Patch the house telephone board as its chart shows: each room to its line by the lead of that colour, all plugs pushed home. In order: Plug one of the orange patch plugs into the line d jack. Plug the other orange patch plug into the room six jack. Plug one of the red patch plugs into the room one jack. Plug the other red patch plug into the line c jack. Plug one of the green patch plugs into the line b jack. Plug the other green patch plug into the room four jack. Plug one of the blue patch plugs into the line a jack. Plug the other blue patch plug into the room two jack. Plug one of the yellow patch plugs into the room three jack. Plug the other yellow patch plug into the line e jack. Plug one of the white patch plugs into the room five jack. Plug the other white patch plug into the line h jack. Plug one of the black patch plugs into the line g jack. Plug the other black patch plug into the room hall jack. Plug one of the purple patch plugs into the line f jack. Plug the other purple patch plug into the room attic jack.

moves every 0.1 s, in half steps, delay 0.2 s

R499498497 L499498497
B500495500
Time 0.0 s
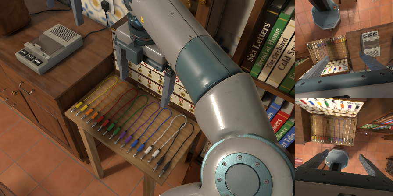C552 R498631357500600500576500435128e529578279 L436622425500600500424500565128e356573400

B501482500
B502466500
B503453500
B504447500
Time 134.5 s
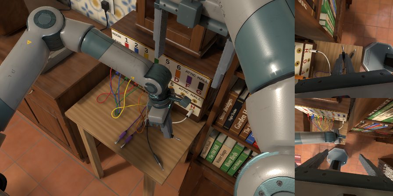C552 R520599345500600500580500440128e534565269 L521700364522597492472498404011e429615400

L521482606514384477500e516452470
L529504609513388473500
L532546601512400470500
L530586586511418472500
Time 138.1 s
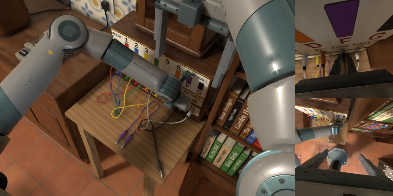C552 R520599345500600500580500440128e534565269 L536718406527589536580500440019e443619394

L471414454499502502500
L459394434499510504500e465422486
L454398415496538518500
L453418402494572530500
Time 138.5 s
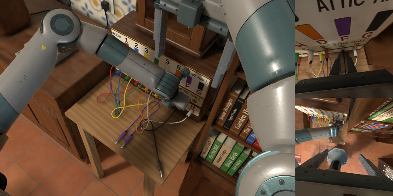C552 R520599345500600500580500440128e534565268 L532707401528589536579500439019e438610393

L456452397490598537500
L463484397488612536500
L468512401485618531500
L471526404483620526500
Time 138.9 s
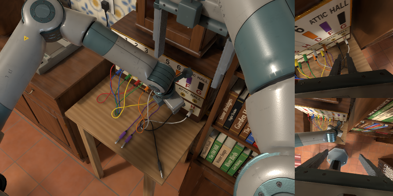C552 R520599345500600500580500440128e534565269 L525697385525595520543508410019e432604393

L472534406482622517500e497572533
L475534410480620510500
L475538410478620501500
L477540410477620494500
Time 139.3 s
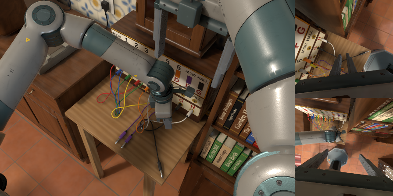C552 R520599345500600500580500440128e534565269 L521702370519598496476501403019e431614398

L477546410475620487500
L479552413473616480500
L482560420472606476500e505614516
L484568434475592475500e505610510
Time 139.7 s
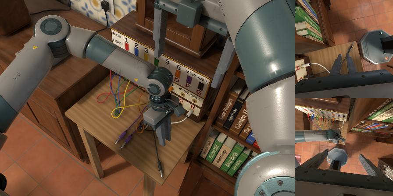C552 R520599345500600500580500440128e534565268 L518708357513596475426493433019e431626402

Re503504505 L488566454482568479500e507594504
L491558472488544485500
L496536486494522492500
hold
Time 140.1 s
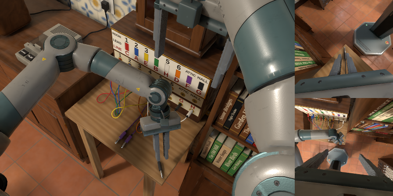C552 R520599345500600500580500440128e534566269 L516719347508590458403498477019e431643404

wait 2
L498498499500500500500
hold
L498510499
L497528497
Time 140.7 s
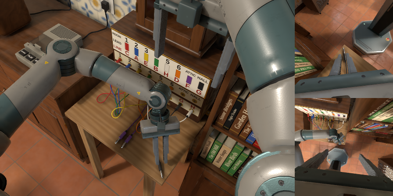C552 R520599345500600500580500440128e534565269 L516722346508589455401500483019e431649405

L497544497
L497548497
L499540497
L499528497
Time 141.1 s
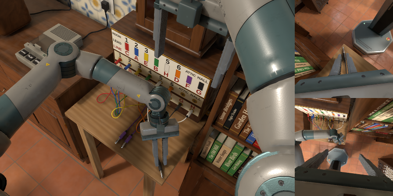C552 R520599345500600500580500440128e534565269 L515728346507589455401500483019e432652404

L499518497
hold
hold
L498500499500500500481
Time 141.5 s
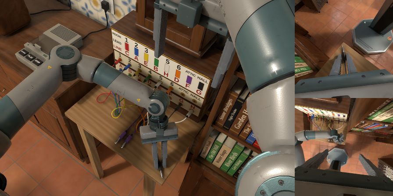C552 R520599345500600500580500440128e534565269 L515732346508589455401500483019e432654404

hold
hold
hold
hold
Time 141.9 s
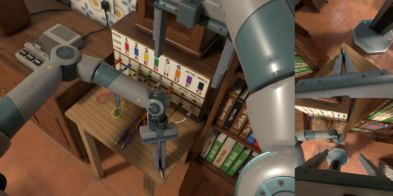C552 R520599345500600500580500440128e534565269 L515732346508589455401500483011e432655404

hold
L494476494500498500500
L488450485501492503500
L472420463508472509500e490424505
L459404446513450517500e494388500
L460384451518426521500e495354490
L472366470520410523500e500334475
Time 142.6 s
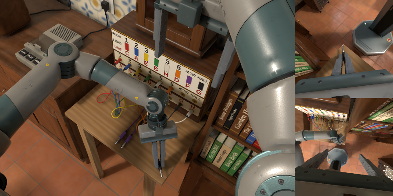C552 R520599345500600500580500440128e534565269 L514726344509590456402499478011e431650405

L496360501520396522500
L512364527520390517500
L534384558517386512500
L549406582517384506500
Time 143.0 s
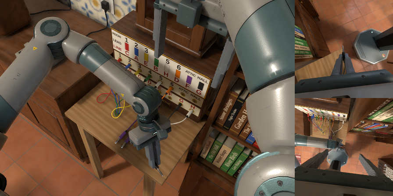C552 R520599345500600500580500440128e534565269 L509703339515596475428493431011e430617400

L561434601515382499500
L570456612515382492500e518428453
L574476620513384485500e525444456
L576490627511384478500
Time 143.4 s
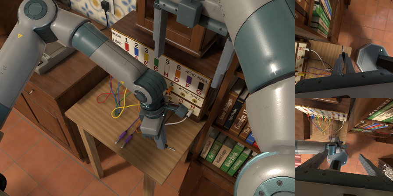C552 R520599345500600500580500440128e534565269 L516690350520598493477498403011e430604395

L577514629509388472500
L575538630509392467500
L569558616507408466500
L560568598506426470500
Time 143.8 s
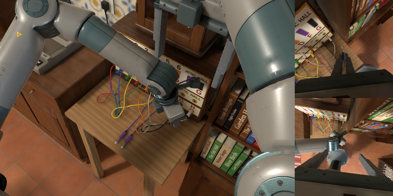C552 R520599345500600500580500440128e534565269 L528687370527595514541502409011e434597388

L548564571503452478500
L534552549
L520532528
hold
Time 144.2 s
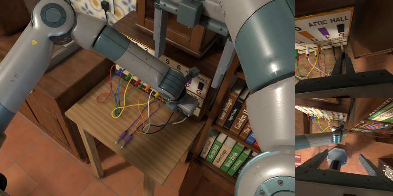C552 R520599345500600500580500440128e534565269 L539697387531590531577495437011e442602386

L503504503
hold
L499500497
hold
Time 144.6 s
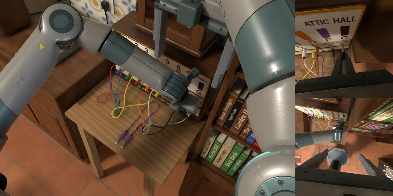C552 R520599345500600500580500440128e534565269 L541701391532589532580493440011e444606387

hold
hold
hold
L499500497
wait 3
L499496502
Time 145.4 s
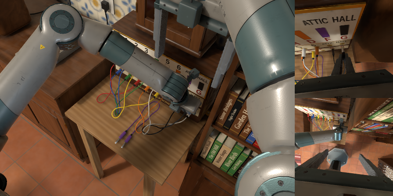C552 R520599345500600500580500440128e534565269 L541702390532589532579493440011e444606387

L502496507
L505496510
L506496513e507504498
L507498511
L507498511
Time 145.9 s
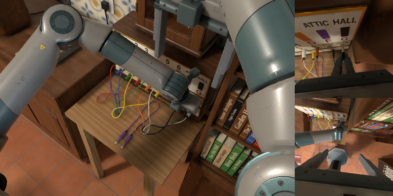C552 R520599345500600500580500440128e534565269 L542702392532589532580493440011e444606387

L504498508
hold
hold
hold
